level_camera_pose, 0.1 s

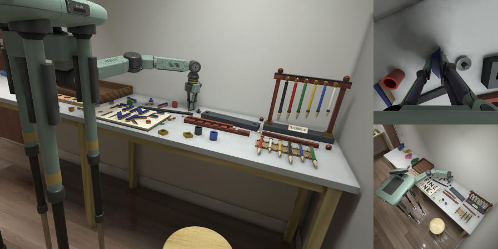R 59 414 1413, 0 100 0, 76 0 -65, 17. Base. Camera 1243, 3 36 93, 100 -8 0
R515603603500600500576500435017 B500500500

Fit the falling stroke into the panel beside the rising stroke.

R515603603500600500576500435000
